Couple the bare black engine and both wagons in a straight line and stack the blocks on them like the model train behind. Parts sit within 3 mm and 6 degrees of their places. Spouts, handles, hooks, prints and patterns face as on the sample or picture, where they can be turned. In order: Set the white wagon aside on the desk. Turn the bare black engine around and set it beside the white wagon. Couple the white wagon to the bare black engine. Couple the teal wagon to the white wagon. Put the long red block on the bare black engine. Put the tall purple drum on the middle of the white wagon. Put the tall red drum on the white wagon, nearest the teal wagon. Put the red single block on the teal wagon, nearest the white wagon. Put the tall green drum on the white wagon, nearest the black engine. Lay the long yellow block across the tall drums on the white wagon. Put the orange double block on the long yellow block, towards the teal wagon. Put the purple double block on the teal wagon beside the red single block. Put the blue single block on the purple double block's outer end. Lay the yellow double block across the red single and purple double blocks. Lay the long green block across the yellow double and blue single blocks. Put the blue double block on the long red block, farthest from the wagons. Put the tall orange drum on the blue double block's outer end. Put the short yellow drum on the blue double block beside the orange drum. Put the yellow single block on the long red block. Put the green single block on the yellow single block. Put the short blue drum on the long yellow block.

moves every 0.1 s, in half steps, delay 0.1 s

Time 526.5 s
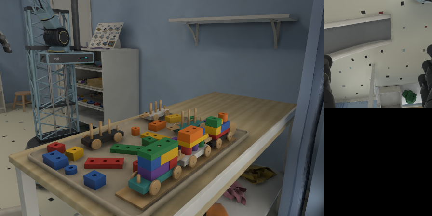C515 R294509562500600500575500567152t500408676i530590678m500590678r470590678e289390666

hold
B502500500
B507500501
B513500503
B520500505
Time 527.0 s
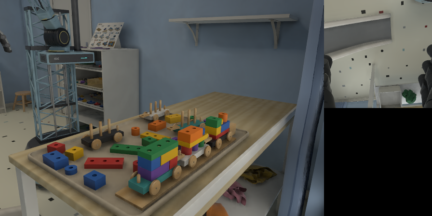C515 R296509560500600500574500567152t500408676i530590678m500590678r470590678e291390664

B527500506
B534500507
B541500508
B546500509
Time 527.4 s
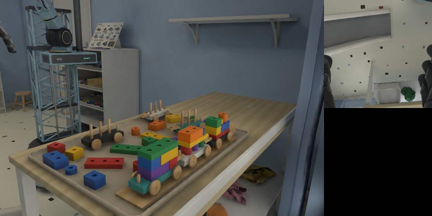C515 R310509548500600500573500568152t500408676i530590678m500590678r470590678e301390654

B552501511
B556501512
B561501512
B565501511
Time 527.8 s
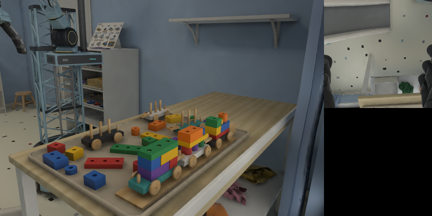C515 R330509533500600500571500571152t500408676i530590678m500590678r470590678e320390637

R500500500 B569501513
B572501513
B574501514
B575501515
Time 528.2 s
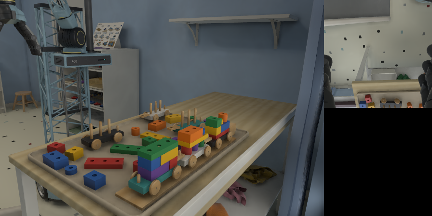C515 R358509513500600500568500573152t500408676i530590678m500590678r470590678e344390616

B576501515
B577501515
B576501515
B575501515
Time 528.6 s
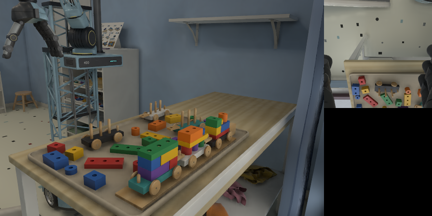C515 R394510489500600500564500577152t500408676i530590678m500590678r470590678e371390595

B573501514
B571501514
B568501514
B565501513
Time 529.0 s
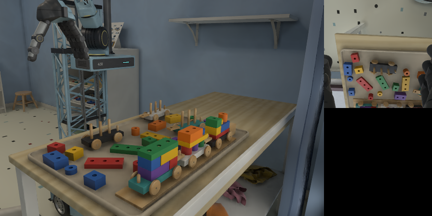C515 R420510474500600500561500579152t500408676i530590678m500590678r470590678e397390576

B560501511
B556501510
B551501509
B545500508
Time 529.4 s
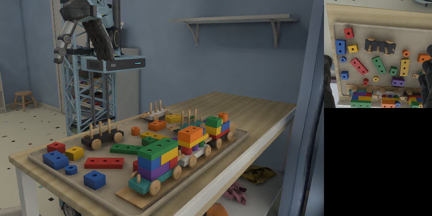C515 R447510459500600500559500581152t500408676i530590678m500590678r470590678e418390561

B539500507
B533500507
B526500507
B519500504
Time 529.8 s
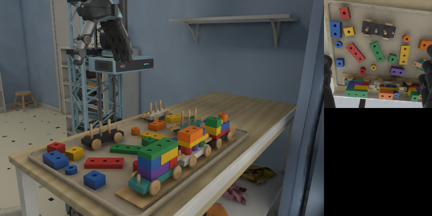C515 R460510452500600500557500582152t500408676i530590678m500590678r470590678e431390553

B512500503
B506500502
hold
hold
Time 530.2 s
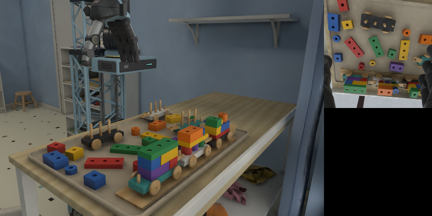C515 R463509451500600500557500582152t500408676i530590678m500590678r470590678e434390551

hold
hold
R506506511t500503500i500497500m500497500r500497500
R512516527500506500500t500506500i500494500m500494500r500494500
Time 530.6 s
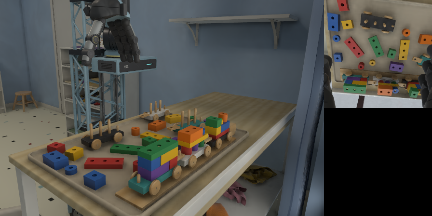C515 R464510452500600500557500582152t500409676i530588678m500588678r470588678e434390551

R525530553500520500500t500509500i500491500m500491500r500491500
R536544577500534500500t500510500i500490500m500490500r500490500
R545556597500550500500t500510499i500490499m500490499r500490499
R548560604500564500500t500508499i500490499m500490499r500490499
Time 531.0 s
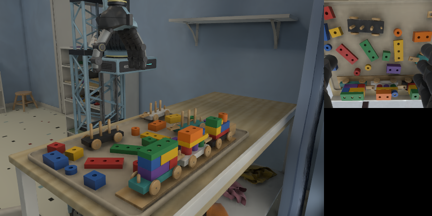C515 R470519466500600500574500567134t500420676i530577679m500577679r470577679e439386558

R549562607501570498500t500507500i500490500m500490500r500490500
R550564610501570498500t500506500i500489500m500489500r500489500
R550564610501570498500t500507500i500489500m500489500r500489500
R550564610503568499500t500508500i500488500m500488500r500488500
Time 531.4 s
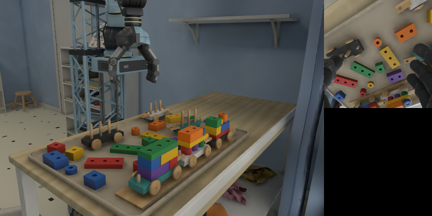C515 R481534491501600499599499516110t500429676i530562678m500562678r470562678e448382565

R549562607503568499500t500508499i500489500m500489500r500489500
R549562607500568500500t500509499i500489500m500489500r500489500
R548560603500566500500t500509500i500495500m500495500r500495500
R546556597501564498500t500510500i500495500m500495500r500495500
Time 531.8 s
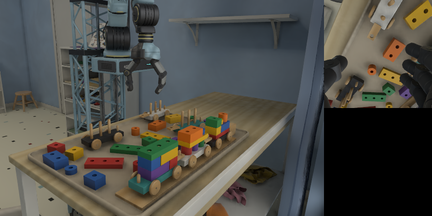C515 R490545511501600499596499474091t500437676i530552678m500552678r470552678e458381570

R543554591501556498500t500510500i500496500m500496500r500496500
R539552590500546500500t500511500
R532540571500532500500t500503500i500497500m500497500r500497500
R521526547i500499500m500499500r500499500
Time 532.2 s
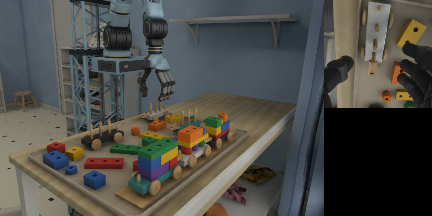C515 R499556529501600498581499442077t500447676i530548678m500548678r470548678e469383572

R510514522501504498500t500502500
R505506509t500506500i500497500m500497500r500497500
Rt500516498i500492499m500492499r500492499
Rt500501500i500501500m500501500r500501500
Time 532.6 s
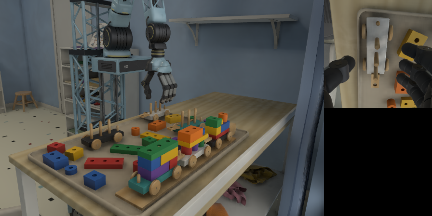C515 R499558531501600499581498441065t500455675i530543678m500543678r470543678e471383572

Rt500498500i500503500m500503500r500503500
R497506501
R497516503
R497534503502500501500
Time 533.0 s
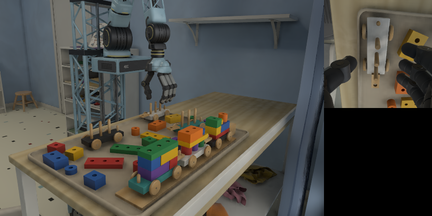C515 R499560532501600499581498441073t500451676i530547678m500547678r470547678e471384571

R499550502
R500560500
R500558500
R500548500
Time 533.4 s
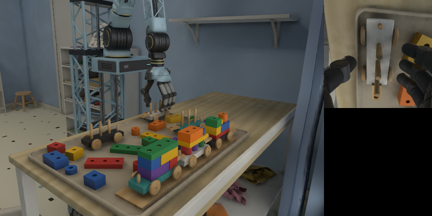C515 R499572532501600500581499441074t500451676i530548678m500548678r470548678e478391561

R500532500
R500518500
hold
hold
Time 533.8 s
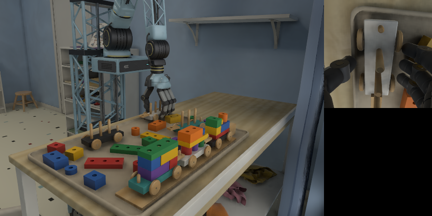C515 R499575532501600500581499441074t500451676i530548678m500548678r470548678e480394557

hold
Rt500505500m500497500
Rt500515500m500487500
hold
Rm500488500
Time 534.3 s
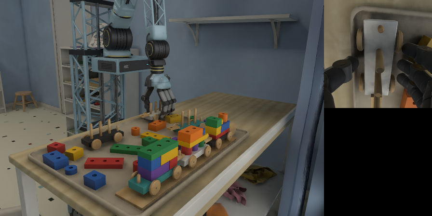C515 R499575532501600499581499441051t500462676i530548678m500537678r470548678e480394557

Rt500505500m500490500
hold
Rm500492500
Rt500502500m500489499
Rt500503499m500487498
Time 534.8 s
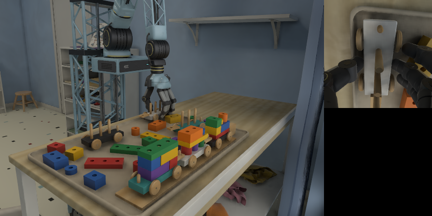C515 R499575532501600499581499441044t500464676i530548678m500531679r470548678e480394557

Rt500505499m500485497
Rt500507499m500485496
Rt500509498m500484495
R499498502
R499486502
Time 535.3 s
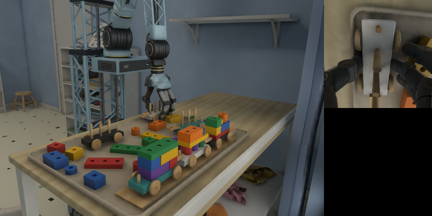C515 R499575532501600499581499441043t500463676i530548678m500529679r470548678e480394557

R505472504500502500500
R526460520500520500500t500503499m500499499
R548460539500540500500t500505499
R561474549500554500500t500507499m500498498
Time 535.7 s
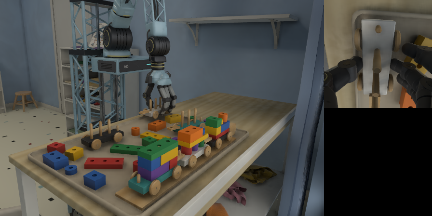C515 R502569535501600499575499434044t500463676i530548678m500531679r470548678e481389566

R557490549500558500500t500508499m500494497e543494550
R556498547500560500500t500509499m500491497e544500544
R556500547500562500500t500508498m500487497
R558502548500564500500
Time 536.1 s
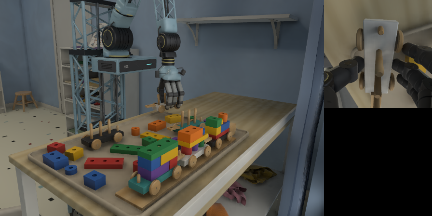C515 R514567545501600499541499409043t500466676i530548678m500533678r470548678e491389577

R558506548500562500500
R558506548500562500500
R557506549500562500500
R554504546501556498500
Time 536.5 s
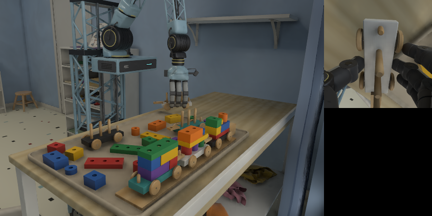C515 R526568555500600499497499400043t500466676i530548678m500532678r470548678e503391589

R545504536501538498500
R531502525500518500500
R514500513500506500500
hold
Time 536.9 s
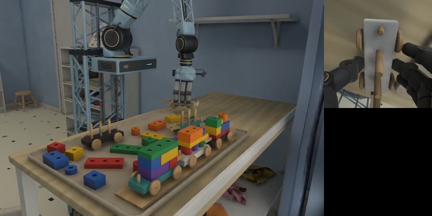C515 R534569562500600499473499404043t500466676i530548678m500532678r470548678e508392595

hold
hold
R502502501501500503500
R503504499501500507500
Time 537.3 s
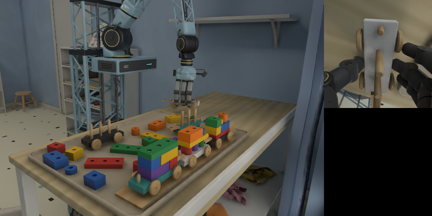C515 R534569562500600499473499404043t500466676i530548678m500532678r470548678e508392595

R503504499503500508500
R502504501503500508500
R500502500502500505500
R502502501
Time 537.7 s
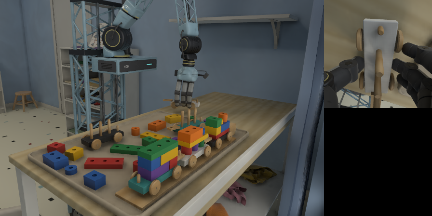C515 R535570562494600501473500404043t500466676i530548678m500532678r470548678e512394597

R500508500
R498516499
R500524500
R500526500
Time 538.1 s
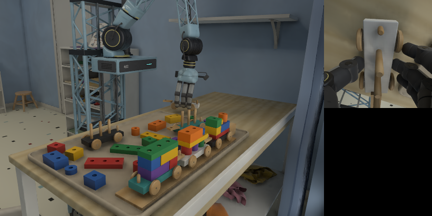C515 R535573562494600501473499404043t500466676i530548678m500532678r470548678e514396596

R499522502
R498516499
hold
R500502500
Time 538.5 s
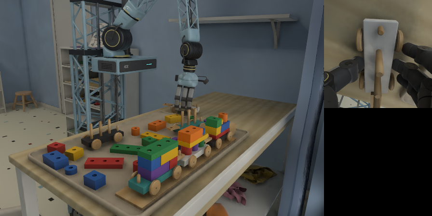C515 R535577562494600501473499404043t500466676i530548678m500532678r470548678e517399593

hold
hold
Rt500499500m500497500
R500498500t500499500m500499500
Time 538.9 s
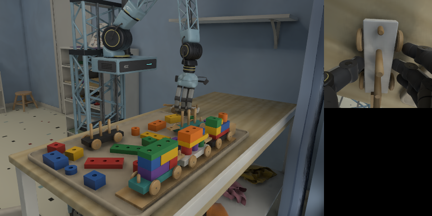C515 R535577562494600501473500404044t500465676i530548678m500532678r470548678e517399593

Rm500500499
Ri500501500m500500499r500501500
Rt500500499i500502500m500501500r500502500
R498496499t500499500m500501500
R498486499t500497500i500504500m500503500r500504500
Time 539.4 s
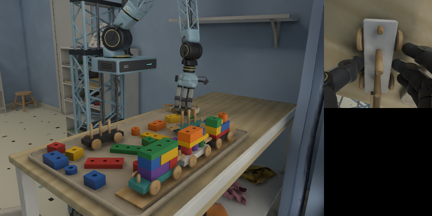C515 R535576562494600501473500404047t500463676i530549678m500534678r470549678e516399593

R498472499t500491500i500507500m500508500r500507500
R496444494t500486500i500508500m500513500r500508500
R488418484500496500500t500489500i500505500r500505500
R472406465500490500500i500502500r500502500
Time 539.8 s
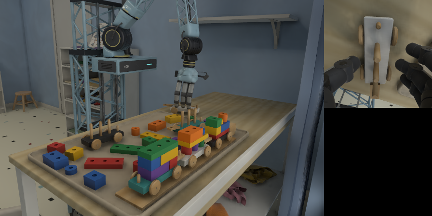C515 R533563560495600501475500403071t500452676i530556678m500546678r470556678e508392599

R454416442500482500500i500499500r500499500
R439444420500474500500i500498500r500498500
R430470407500470500500i500497500r500497500
R428490406500470500500i500497500r500497500e468496449
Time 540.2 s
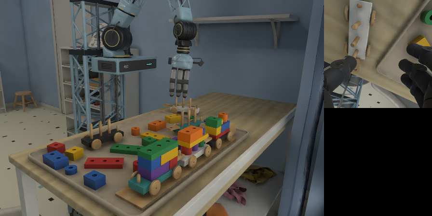C515 R522553546495600500490500400073t500451676i530555678m500547678r470555678e494384595

R432500411500472500500i500497500r500497500e476502446
R434504413498472499500i500497500r500497500e477506444
R434506413498472499500i500497500r500497500
R433504415499472497500i500497500r500497500
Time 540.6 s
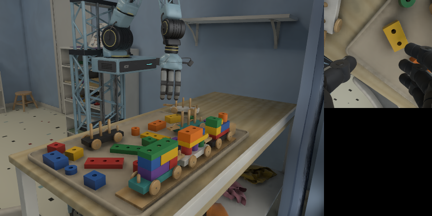C515 R508553527496600499511500401073t500451676i530551678m500547678r470551678e488385583

R435504416501472498500i500497500r500497500
R434504413500472500500i500497500r500497500
R434506413498472499500
R432504413499472497500
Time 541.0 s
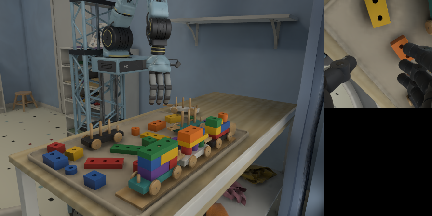C515 R495554509497600499531500405073t500451676i530548678m500547678r470548678e480387570

R428504411499472497500
R426504406501470498500
R425504403498468499500
R422506400498468499500
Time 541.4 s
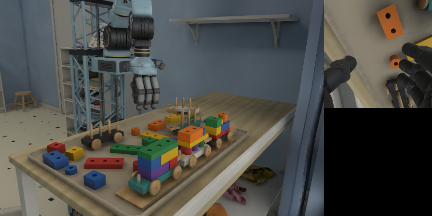C515 R480555490499600499551500414073t500451676i530548678m500547678r470548678e470391556

R422506400499468497500
R421506397501468498500
R422504400501470498500
R431504410500478500500
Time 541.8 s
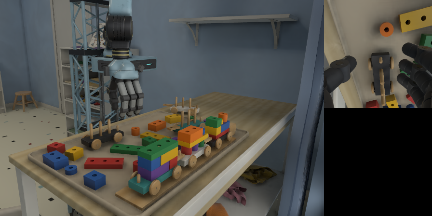C515 R464556468501600500570499428073t500451676i530548678m500547678r470548678e458398542

R443504426498486499500
R461504450
R475500472
R491500490
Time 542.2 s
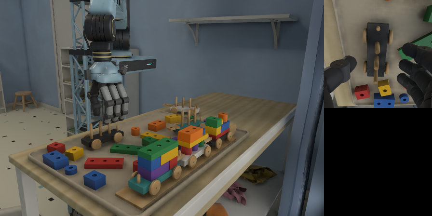C515 R455557457501600500574499433073t500451676i530548678m500547678r470548678e452403536

R499498497
hold
hold
R498510504
R498524504
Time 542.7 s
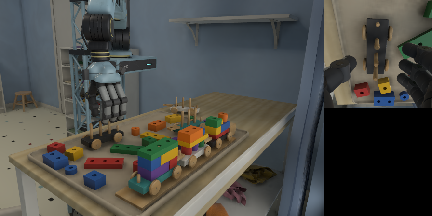C515 R454557456501600499574499433073t500451676i530548678m500547678r470548678e452403535

R499542502
R500554500
R500560500
R500558500
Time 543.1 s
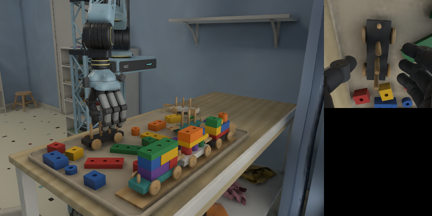C515 R454566457501600499574499432073t500451676i530548678m500547678r470548678e452409530

R502544501
R501530503
hold
R500504500
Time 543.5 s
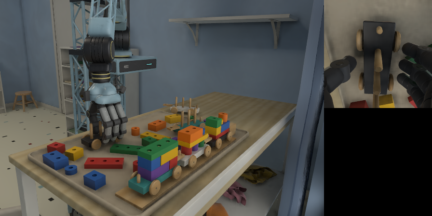C515 R454575457501600499574499433073t500451676i530548678m500547678r470548678e452413526

hold
hold
Rt500513500m500489500
Rt500515500m500487500
Rm500487500
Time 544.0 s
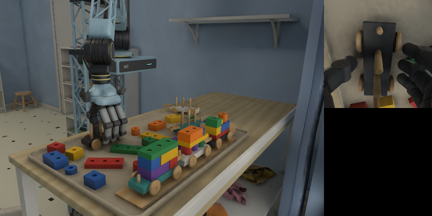C515 R454575457501600499574499433054t500461676i530548678m500538678r470548678e452413526

Rm500489500
hold
Rt500503499m500495500
Rt500505499m500492499
Rt500506499m500489499
Rt500507499m500487498
Rt500508498m500485497
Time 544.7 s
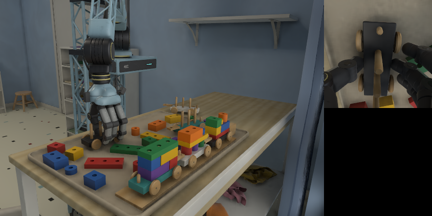C515 R454575457501600499574498433043t500464676i530548678m500530679r470548678e452413526

Rt500509498m500483495
Rt500510498
R499498502
R499486502
R502472505500502500500
R515458524500516500500
R528454545500534500500
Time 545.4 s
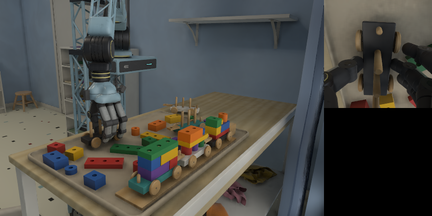C515 R454571458501600499573498431043t500464676i530548678m500530679r470548678e453409530

R537464558500560500500e560460551
R539478561500580500500e573470548
R540490562502590501500e574478544
R537494565502590501500
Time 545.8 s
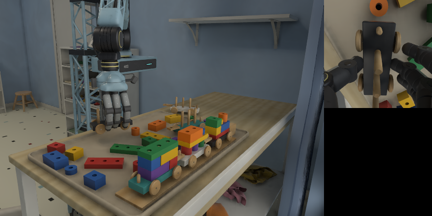C515 R462565470501600498534498406043t500464676i530548678m500530679r470548678e466402540

R538496563502590501500
R538498563502592501500
R539498561502592501500
R538496563500590500500
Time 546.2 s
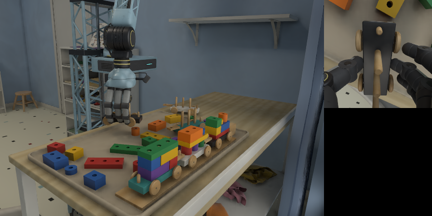C515 R470564483500600499469499405043t500464676i530548678m500530679r470548678e480399549

R538496563500590500500
R538496563502590501500
R539498561502592501500
R540498564500592500500
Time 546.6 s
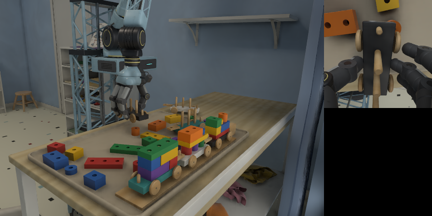C515 R477564496500600499417499444043t500464676i530548678m500530679r470548678e492398560

R538498563500590500500
R538498563502590501500
R538500563502590501500
R538502563500590500500
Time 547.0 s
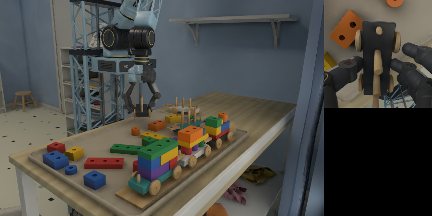C515 R486564511499600500401499515043t500464676i530548678m500530679r470548678e504398572

R539504565500582500500
R540508564500570500500
R531514549502544501500
R519516530502518501500
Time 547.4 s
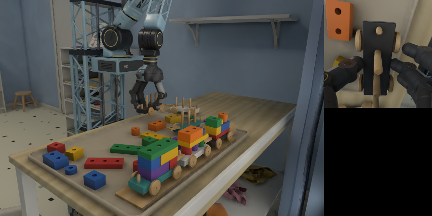C515 R493565522499600500419500558043t500464676i530548678m500530679r470548678e513399583

R508512512500504500500
hold
hold
hold
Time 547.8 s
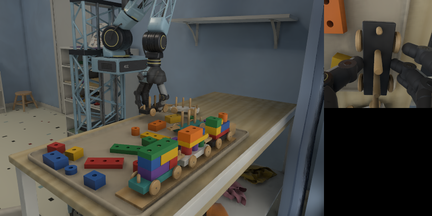C515 R495567525499600500421499562043t500464676i530548678m500530679r470548678e514400583

R501504503503500499500
R502508505
R501514503e512514492
R500518500e514516489
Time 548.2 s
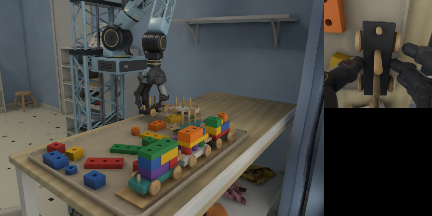C515 R495569526499600501421499562043t500464676i530548678m500530679r470548678e515401582

R500522500e508516482
R498526499e504516476
R500522500e504514480
R502516501e502510486
